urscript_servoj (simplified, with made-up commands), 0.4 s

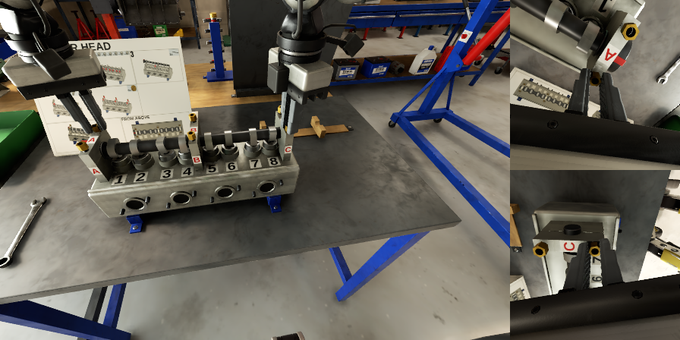R joints 123 31 -117 96 -63 80 131, 451 -135 202, 0 0 -100, -96 -27 0, 14. L joints 107 41 -99 81 -78 95 -123, 511 238 201, 0 0 -100, -31 95 0, 13. Torso joints 380. Base. Head -9 46. Camera 119 -13 434, 68 -11 -72, -16 -99 0
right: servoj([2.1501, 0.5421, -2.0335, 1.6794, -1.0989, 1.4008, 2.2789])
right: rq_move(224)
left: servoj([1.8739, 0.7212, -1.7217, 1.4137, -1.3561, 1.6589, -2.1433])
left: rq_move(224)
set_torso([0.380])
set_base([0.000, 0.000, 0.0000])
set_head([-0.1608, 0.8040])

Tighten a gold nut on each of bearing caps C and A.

right: rq_move(189)
left: servoj([1.8740, 0.7229, -1.7212, 1.4175, -1.3571, 1.6581, -2.1434])
left: rq_move(186)
set_base([0.000, 0.000, 0.0001])
